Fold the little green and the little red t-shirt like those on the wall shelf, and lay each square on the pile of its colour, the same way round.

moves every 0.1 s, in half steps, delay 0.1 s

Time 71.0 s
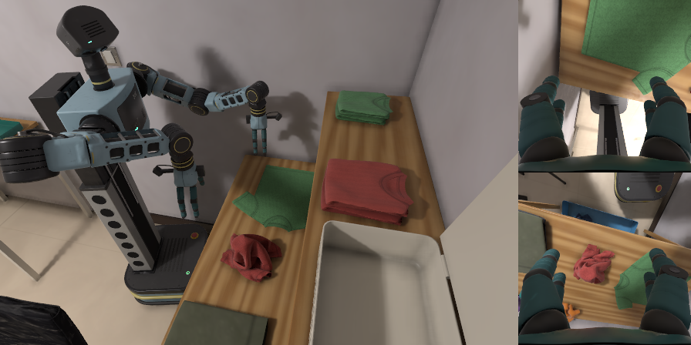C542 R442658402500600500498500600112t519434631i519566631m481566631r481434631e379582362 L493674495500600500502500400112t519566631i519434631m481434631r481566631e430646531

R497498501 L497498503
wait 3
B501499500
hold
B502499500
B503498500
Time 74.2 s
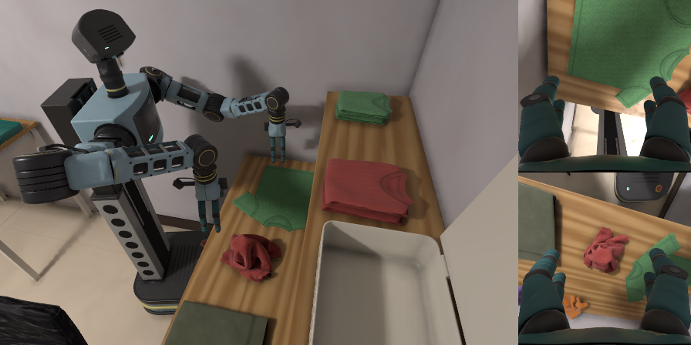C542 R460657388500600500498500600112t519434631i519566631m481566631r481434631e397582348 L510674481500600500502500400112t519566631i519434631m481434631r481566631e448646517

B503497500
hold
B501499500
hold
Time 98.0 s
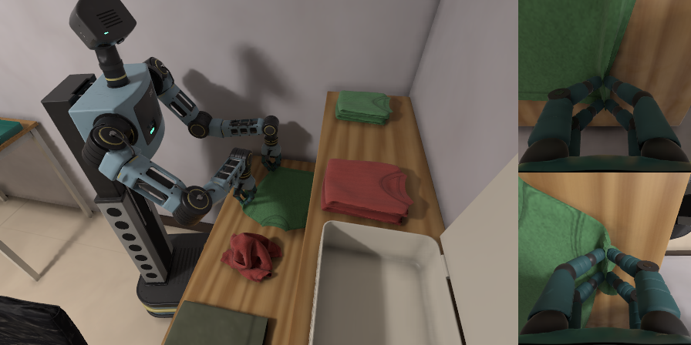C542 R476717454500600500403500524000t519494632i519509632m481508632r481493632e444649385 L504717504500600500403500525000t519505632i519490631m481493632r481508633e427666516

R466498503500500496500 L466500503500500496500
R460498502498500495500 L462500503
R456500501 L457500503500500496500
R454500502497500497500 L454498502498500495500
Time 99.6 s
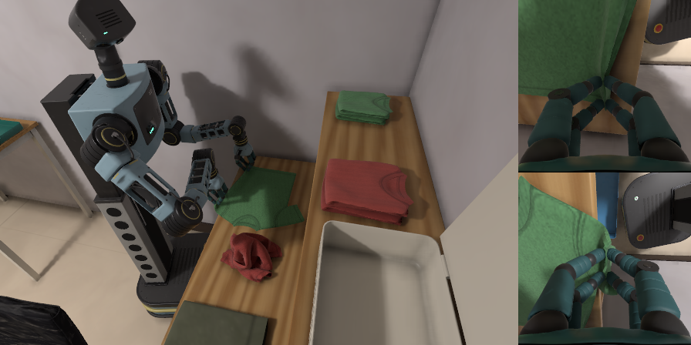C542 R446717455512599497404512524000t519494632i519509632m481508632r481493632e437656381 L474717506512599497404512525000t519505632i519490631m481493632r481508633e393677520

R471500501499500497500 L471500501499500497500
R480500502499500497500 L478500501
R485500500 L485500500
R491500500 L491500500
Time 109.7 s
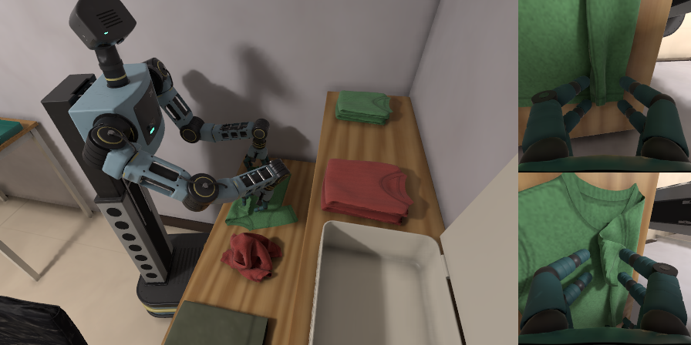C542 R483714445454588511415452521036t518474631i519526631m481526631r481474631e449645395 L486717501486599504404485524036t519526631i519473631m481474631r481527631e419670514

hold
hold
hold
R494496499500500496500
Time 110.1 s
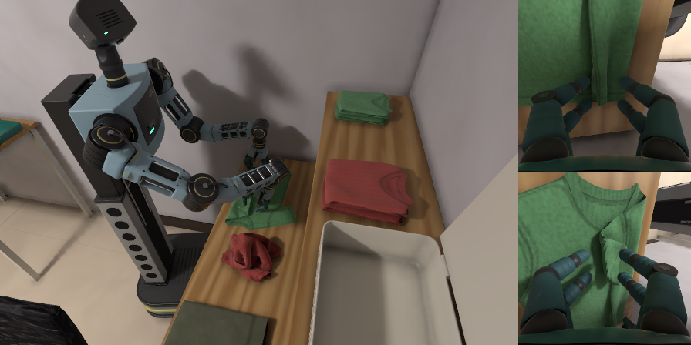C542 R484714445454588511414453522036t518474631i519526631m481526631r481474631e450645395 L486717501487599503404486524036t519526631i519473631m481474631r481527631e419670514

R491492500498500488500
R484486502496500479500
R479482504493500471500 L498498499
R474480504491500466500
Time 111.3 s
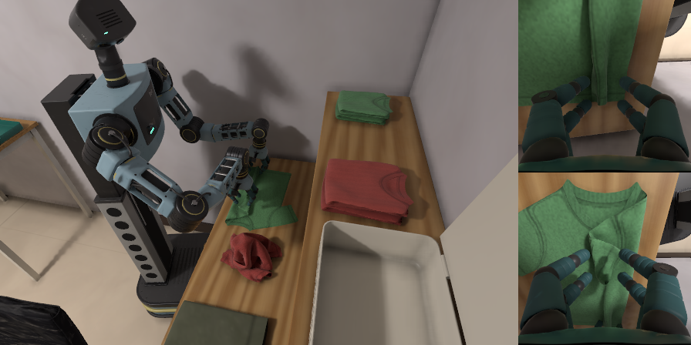C542 R474710447507600498403507524036t518474631i519526631m481526631r481474631e443646377 L486717501486599503404486524036t519526631i519473631m481474631r481527631e419670514

R473518508492500468500
R478518506492500473500
R485518504494500478500
R490516502495500482500
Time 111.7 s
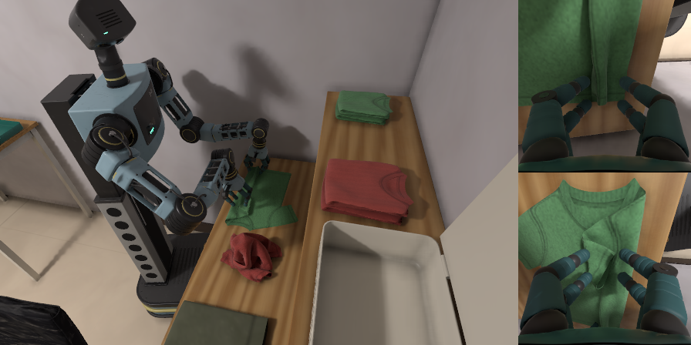C542 R471714448524597494406524524036t518474631i519526631m481526631r481474631e442648378 L486717501486599503404486524036t519526631i519473631m481474631r481527631e419670514

R493516501497500486500
R497514501497500488500
R500514500498500490500
R502512501499500493500
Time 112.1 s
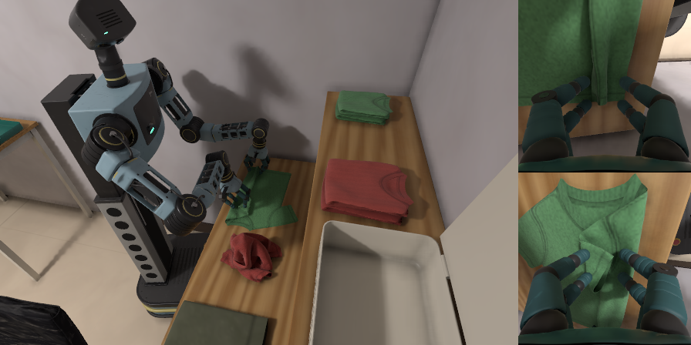C542 R471716448531595492408532523036t518474631i519526631m481526631r481474631e441650378 L486717501487599503404486524036t519526631i519473631m481474631r481527631e419670514

R503508499
R505504498499500497500
R511500496499500497500
R519498495
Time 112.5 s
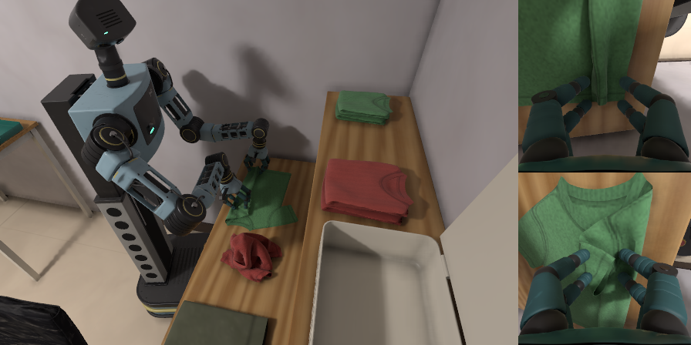C542 R472717447533594491409534523036t518474631i519526631m481526631r481474631e441650379 L486717501487599503404486524036t519526631i519473631m481474631r481527631e419670514

R527498494
R534498493
R538496493
R539496491
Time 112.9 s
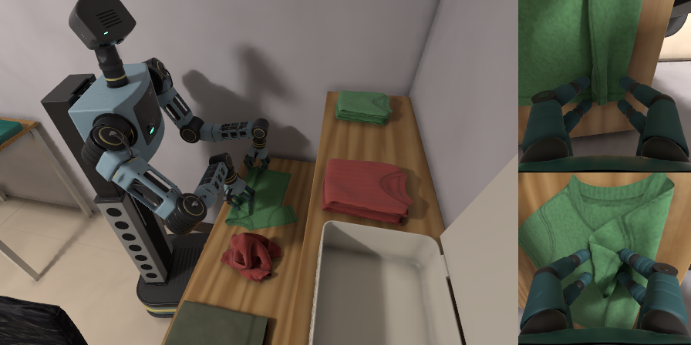C542 R477717446533594491409534523036t518474631i519526631m481526631r481474631e442649379 L486717501487599503404486524036t519526631i519473631m481474631r481527631e419670514

R538496493
R538498493
R538498493
R538498493
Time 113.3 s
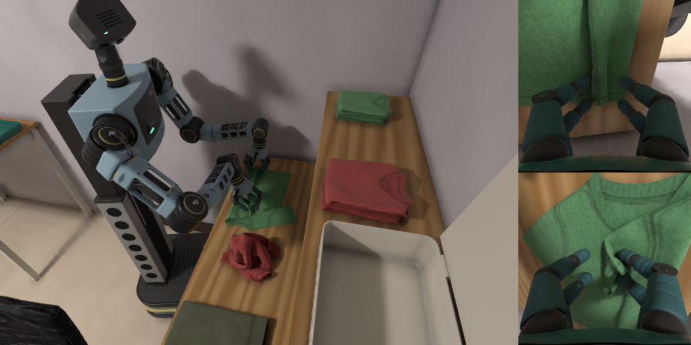C542 R484717445533594491409534523036t518474631i519526631m481526631r481474631e443648379 L486717501487599503404486524036t519526631i519473631m481474631r481527631e419670514

R539498491
R539498491
R539500491
R539500491
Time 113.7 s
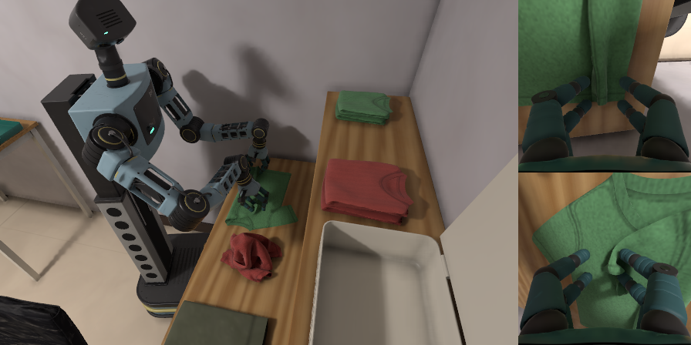C542 R491717444533594491409534523036t518474631i519526631m481526631r481474631e444646380 L486717501487599503404486524036t519526631i519473631m481474631r481527631e419670514

R537498490
R534498493
R529496493
R526492491501500503500
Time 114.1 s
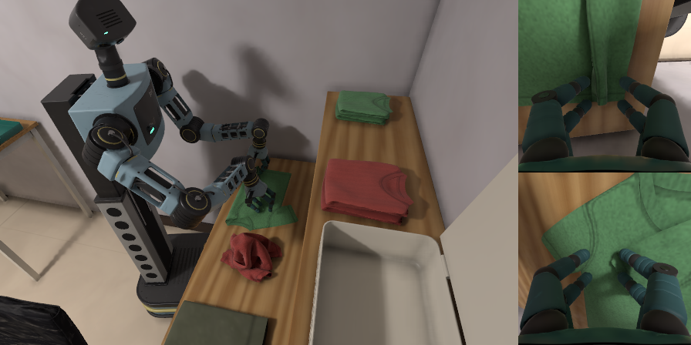C542 R497717442533594491409534523036t518474631i519526631m481526631r481474631e445646381 L486717501487599503404486524036t519526631i519473631m481474631r481527631e419670514

R521486492503500508500
R520476489505500513500e514478497
R518466488505500518500
R517460486506500522500
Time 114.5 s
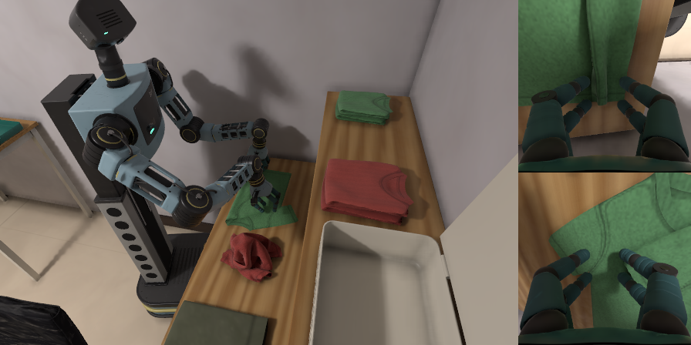C542 R501714440527596493407528524036t518474631i519526631m481526631r481474631e447643381 L486717501487599503404486524036t519526631i519473631m481474631r481527631e419670514

R515458487506500522500
R510466487505500519500
R506472492504500515500
R502484494
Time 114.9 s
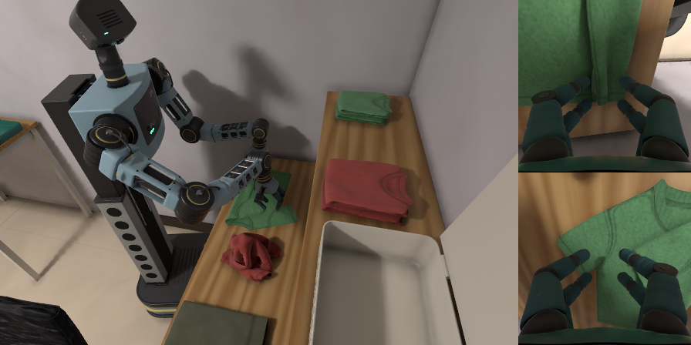C542 R503708438515599496404516524036t518474631i519526631m481526631r481474631e449639380 L486717501487599503404486524036t519526631i519473631m481474631r481527631e419670514

hold
hold
hold
R502498501499496502500t500504500i500496500m500496500r500504500 L502492501499500497500t500496500i500504500m500504500r500496500
R505500498499494502500t500506499i500491498m500491498r500510498 L507486499498500495500t500494499i500510498m500510498r500490498
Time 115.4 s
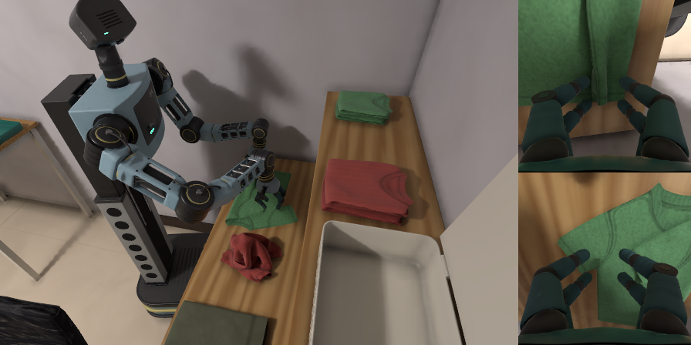C542 R503707438514599497404514524036t518474631i519526631m481526631r481474631e449639380 L486716501487599503404486524036t519526631i519474631m481474631r481526631e419670514

R512502497499488502500t500503500i500496500m500496500r500503500 L515478496498500490500t500497500i500504500m500504500r500496500
R518502495500484504500t500508498i500487497m500487497r500513496 L520474494497500488500t500491497i500513496m500513496r500487496
R522504494500478504500t500499501i500501501m500501501r500499501 L526472491497500486500t500500501i500498501m500498501r500502501
R527504492499476506500t500498501i500503501r500497501 L530478491497500488500t500502501i500497501
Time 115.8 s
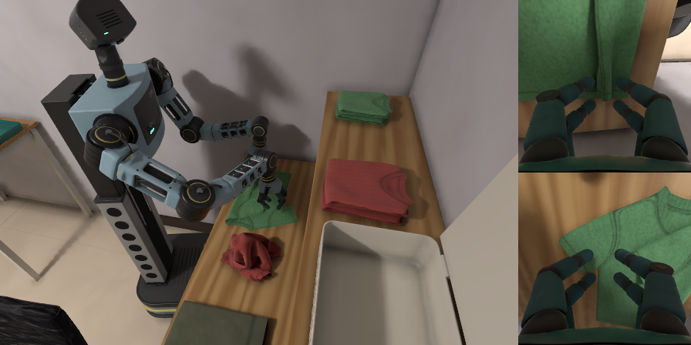C542 R506708437511599498402512517019t518481630i519517629m481517629r481484629e450638382 L489713500492600502403492525019t519518630i519483629m481484629r481517629e419670514

R532506492499472506500 L535484489498500490500
R534508491501470507500t500499500 L541494487r500503501
R536508492501468507500 L548498486498500495500
R536508492500468509500 L555500483
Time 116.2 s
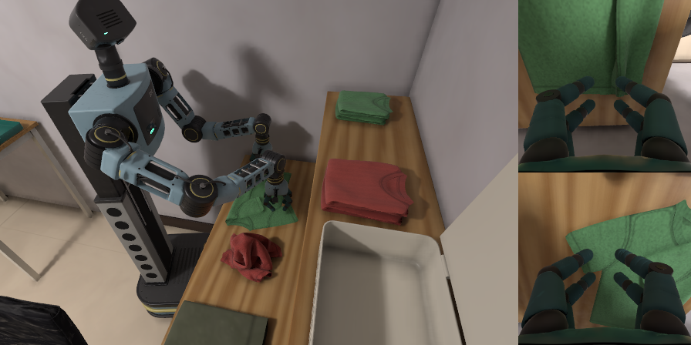C542 R511709436507600499400507501027t518478631i519521631m481521631r481479631e452637386 L496711498497600501403497525027t519522631i519479631m481478631r481522631e424667513

R534508491499468508500 L563502481
R532510492499470506500 L565504480500500496500
R529510493500474504500 L565504480
R525510493500478504500 L563504480
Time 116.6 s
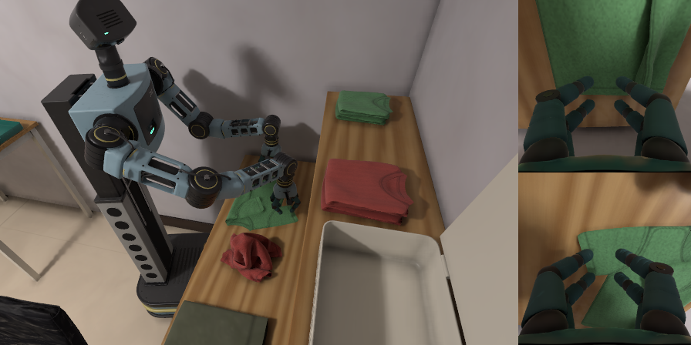C542 R517711435502600500401502483027t518478631i519522631m481521631r481479631e454636394 L507712495498600501403498525027t519522631i519478631m481478631r481522631e434660511

R517510496499484502500 L558504482
R510512498499488502500 L551506483
R505514498 L541506487
R501514498 L527508492497500497500
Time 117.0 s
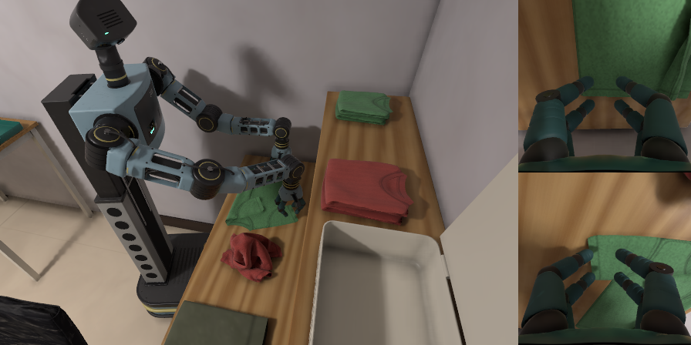C542 R521713434500600500404500474027t518478631i519522631m481521631r481479631e455636401 L517713492498600501403498525027t519522631i519478631m481478631r481522631e444649509

R497518501 L515510496
R496520500 L505514498499500497500
R496522500 L501520498
R496520498 L500524500
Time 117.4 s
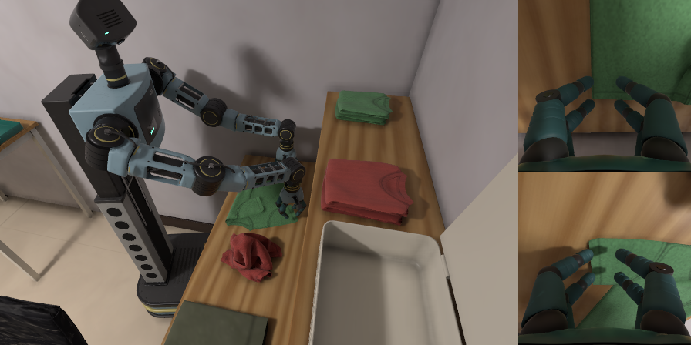C542 R521717434500600500404500473027t518478631i519522631m481521631r481479631e455637404 L520716491499600500403499525027t519522631i519478631m481478631r481522631e447645508

R496518500 L498524499
R496514500 L497520501
R496510500 L496514500
R496506500 L495508502
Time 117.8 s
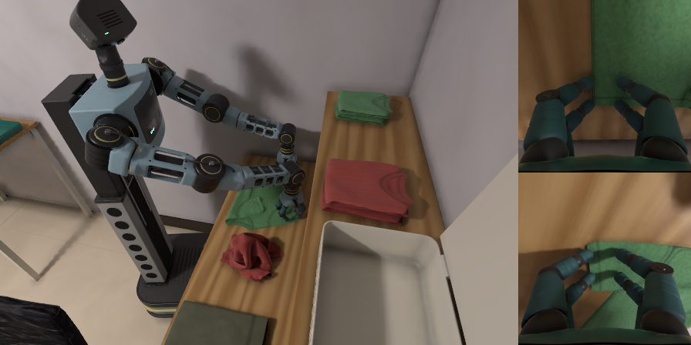C542 R521720434500600500404500473027t518478631i519522631m481521631r481479631e454637408 L521720491499600500403499525027t519522631i519478631m481478631r481522631e451638507

R496504500
L493500501
Rm500501500 L493500501
Rr500499500 Le496506500
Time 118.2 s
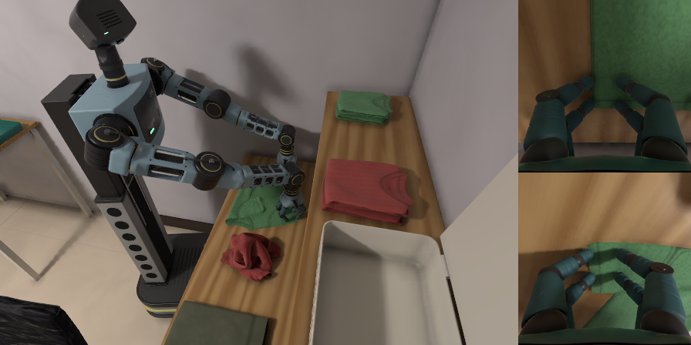C542 R521721434500600500404500473027t518478631i519522631m481521631r481479631e454637410 L521721491500600500403500525027t519522631i519478631m481478631r481522631e452636507

hold
Rt500499501
hold
Rm500501501r500499501
